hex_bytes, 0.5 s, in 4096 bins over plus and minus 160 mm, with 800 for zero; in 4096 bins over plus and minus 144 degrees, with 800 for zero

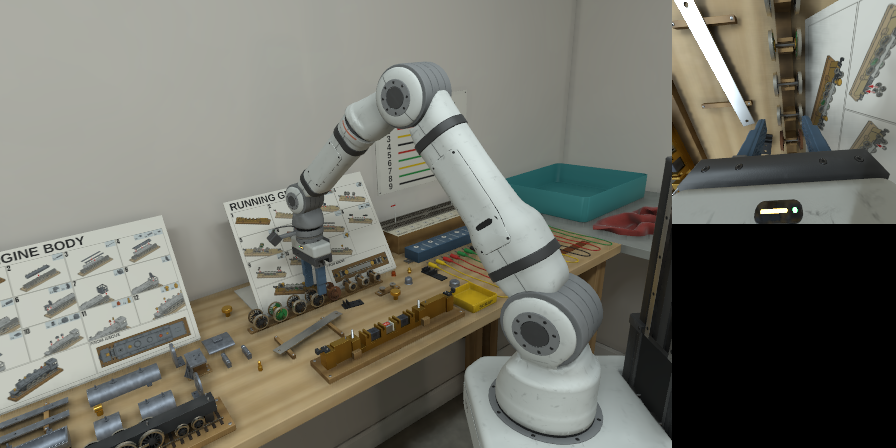R -92 480 945, 1 100 -1, -55 1 83, 50. Base. Camera 1403, -3 33 94, 100 9 0

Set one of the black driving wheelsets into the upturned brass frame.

8148608128008008008B1800800800
